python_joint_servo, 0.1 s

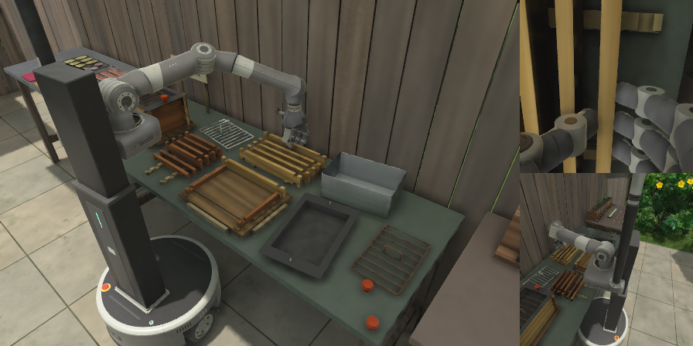R joints 6 82 -63 65 47 83 -82, 630 -398 85, 0 0 -100, 99 -12 0, 9, tips 0 -18 175, 30 15 178, 0 15 178, -30 15 178. Torso joints 825. Base. Camera -643 -1164 1016, 64 49 -59, 58 -81 -4
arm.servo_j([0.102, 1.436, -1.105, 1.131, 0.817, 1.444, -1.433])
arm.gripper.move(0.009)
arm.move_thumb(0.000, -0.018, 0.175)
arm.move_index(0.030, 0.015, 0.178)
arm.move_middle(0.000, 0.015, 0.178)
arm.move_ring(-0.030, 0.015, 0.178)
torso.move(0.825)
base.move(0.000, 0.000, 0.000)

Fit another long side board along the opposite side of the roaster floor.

arm.servo_j([0.079, 1.382, -1.139, 1.179, 0.781, 1.496, -1.473])
arm.gripper.move(0.000)
arm.move_thumb(0.000, 0.009, 0.162)
arm.move_index(0.030, 0.000, 0.172)
arm.move_middle(0.000, 0.000, 0.172)
arm.move_ring(-0.030, 0.000, 0.172)
